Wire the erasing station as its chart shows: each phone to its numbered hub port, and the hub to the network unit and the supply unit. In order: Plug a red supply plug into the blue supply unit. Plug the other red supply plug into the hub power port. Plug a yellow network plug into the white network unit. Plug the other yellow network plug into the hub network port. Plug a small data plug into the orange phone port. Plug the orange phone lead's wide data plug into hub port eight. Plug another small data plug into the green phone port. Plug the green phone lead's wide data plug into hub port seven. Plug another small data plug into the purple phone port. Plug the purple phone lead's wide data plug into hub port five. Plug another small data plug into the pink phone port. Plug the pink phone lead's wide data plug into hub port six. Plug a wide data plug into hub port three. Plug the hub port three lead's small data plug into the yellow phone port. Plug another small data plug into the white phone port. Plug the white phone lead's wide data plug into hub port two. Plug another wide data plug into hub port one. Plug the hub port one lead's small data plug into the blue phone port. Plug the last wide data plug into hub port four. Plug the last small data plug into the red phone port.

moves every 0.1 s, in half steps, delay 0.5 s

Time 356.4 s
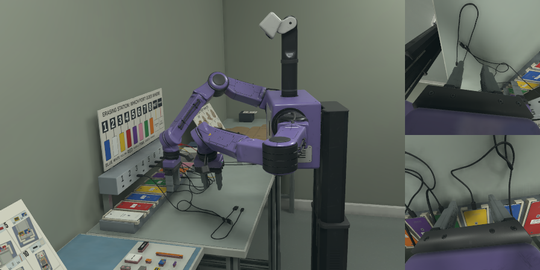C514 R464651657498600500475500403084e516549704 L506631596510596527405501531040e547576511

R565444619491432522500e633510685 L545548546485500506500
R567442615490432523500e654552694 L524530525492500503500
R565444609488434521500e672594688
R555456589489444516500e655610649
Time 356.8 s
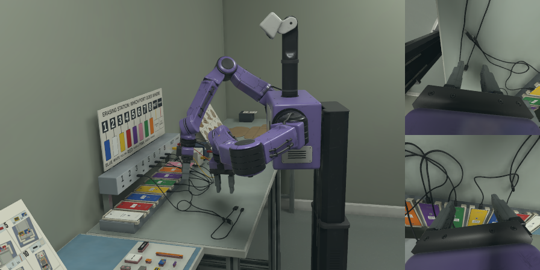C514 R477640666484599498511500401084e527533718 L518642612504599511405501531040e526580524

R543468567491458512500e622606598 L500502500
R531476551493468508500e597592565
R527478542494472505500e583610553
R527478539494472505500e576670548
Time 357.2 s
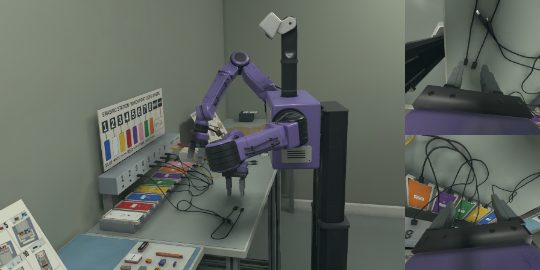C514 R487631687473595485547500412084e548532747 L527650622500600500405500531040e512583540

R530478543492470506500e563730530
R530478550492470506500
R532478559492470506500
R533478560491468504500e547620477
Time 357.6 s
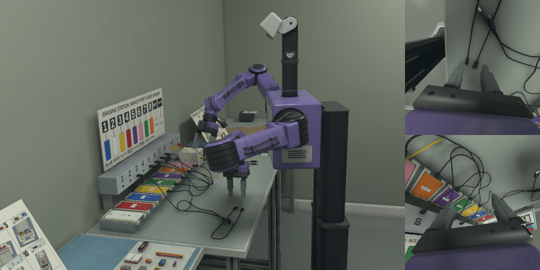C514 R495624700470591471570500428084e572549768 L528651623500600500405500532040e511584541

R542470569489462506500e552570479
R554460585485452506500e555532483
R554460587486458505500e549516488
R545468576490472503500e537504492
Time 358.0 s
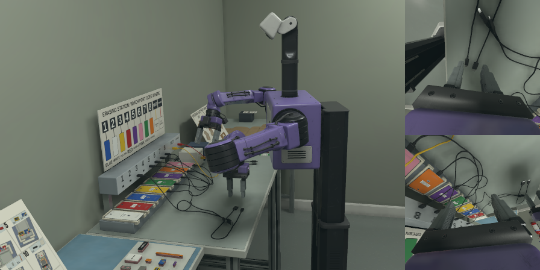C514 R500619706472588462581500441084e583582774 L528651622500600500405500532040e511584541

R527480549e519502496
R513490523499494498500
hold
R501500502
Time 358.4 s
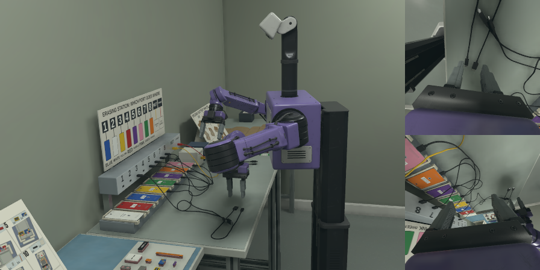C514 R506614717477584451591501459084e592599771 L528651622500600500405500532040e511584541

hold
hold
hold
hold
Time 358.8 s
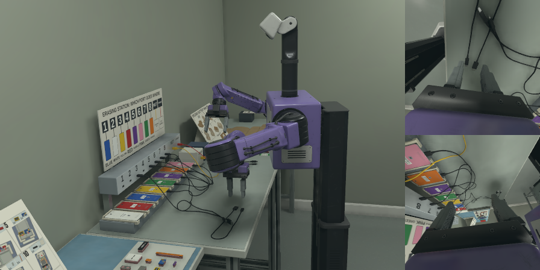C514 R512610727482582445595501470084e597600769 L528651623500600500405500532040e511584541

B496500500
B490500500
B487500500
hold
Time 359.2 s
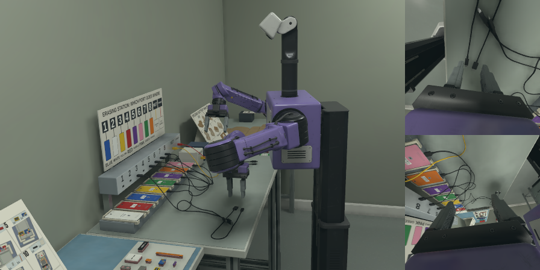C514 R512610727483582445596500471084e597600770 L528651622500600500405500532040e511584541

hold
hold
hold
hold
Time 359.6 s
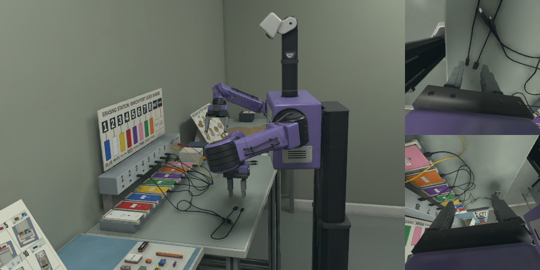C514 R513610727483582445596500471084e598600769 L529651622500600500405500532040e513584541

hold
hold
hold
hold
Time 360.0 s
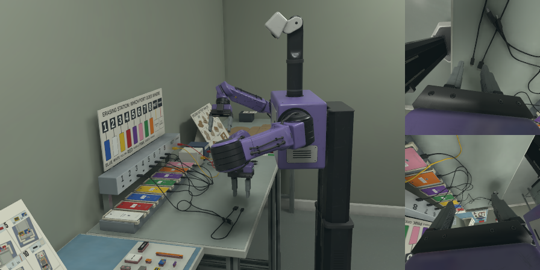C514 R516610727483582445596500471084e601600769 L532651622500600500405500532040e515584541

L497504500
L500508500
L503512500
L503516500
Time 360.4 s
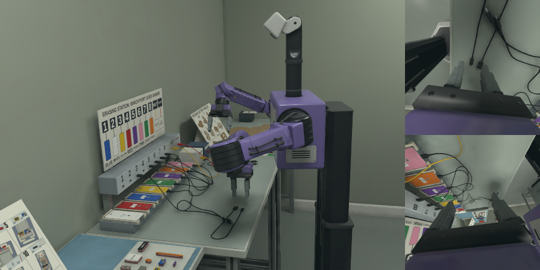C514 R516610727483582445596500471084e600600769 L532651622500600500405500532040e515584541

L500516500
L500514500
hold
L502504499
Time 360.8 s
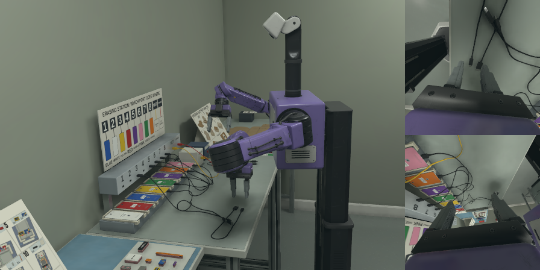C514 R516610727483582445596500471084e600600769 L531651622500600500405500532040e515584541

hold
hold
hold
L502522503500500500477
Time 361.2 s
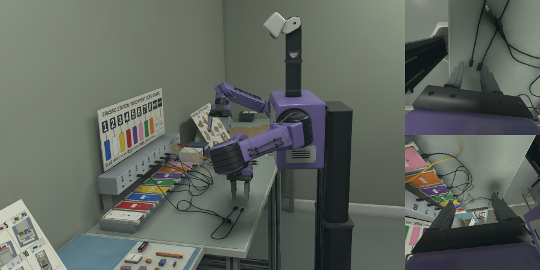C514 R516610727483582445596500471084e600600769 L531654622500600500405500532040e515585541

L504544505
L505560506e502542509
L502562503e506544508
L501552502
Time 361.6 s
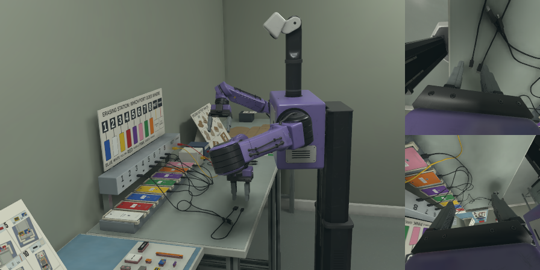C514 R516610727483582445596500471084e600600769 L532654622500600500405500532040e515586541

L500538500
L500522500
hold
hold
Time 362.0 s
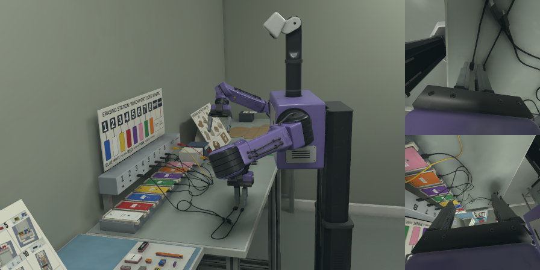C514 R516610727483582445596500471084e600600769 L532661623500600500405500532017e515589542

hold
L500500500500500500483
hold
hold
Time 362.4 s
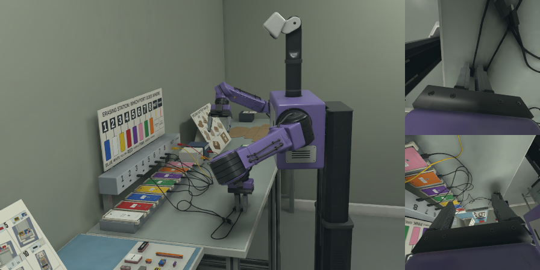C514 R516610727483582445596500471084e600600769 L532667623500600500405500532017e516594543

hold
hold
hold
L501484502
L498468504
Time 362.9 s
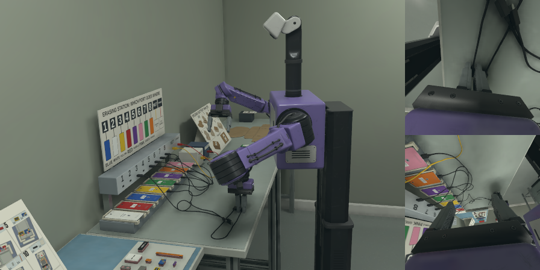C514 R516610727483582445596500471084e600600769 L532668623500600500405500532011e516594543

L493444508500498500500e491470502
L486426511502494499500e492460499
L468402507508480497500e503444478
L449382499515464496500e521432454
L439366486520450497500e541428429
L435358474523444497500e557432417
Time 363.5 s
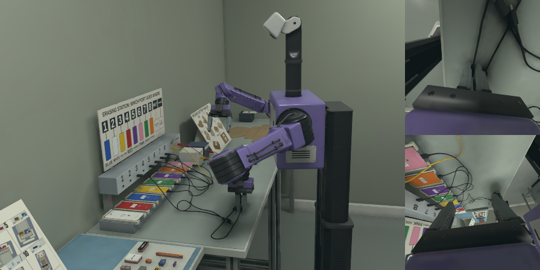C514 R516610727483582445596500471084e600600769 L532666623500600500405500532011e515593543

Re503498500 L436356465524440499500e570436417
L438354461526438501500e578442421
L444354459525438503500e581448428
L450352460526438505500e581456438
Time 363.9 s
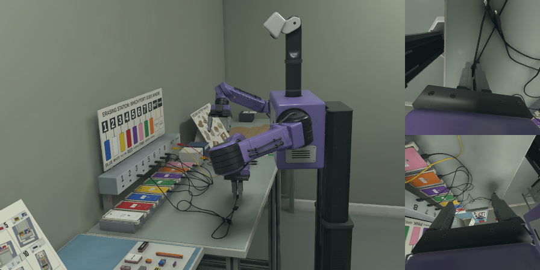C514 R516610727483582445596500471084e600600769 L528651625501600504403500523011e516584540

L455350461525438506500e572460453
L461350462524436509500e565464463
L467348463522436513500e555464473
L472346463522436516500e547466479
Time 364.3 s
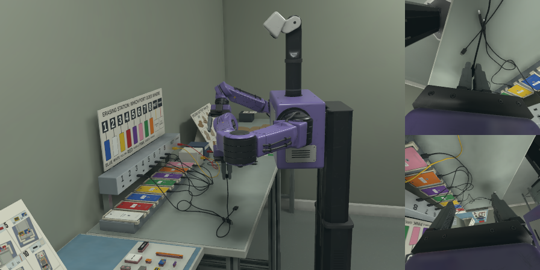C514 R516610727483582445596500471084e601599769 L517628620498598517401499490011e526573527

L477346467520436517500
L482350473518438517500
L495370496514448515500
L507394522511460512500
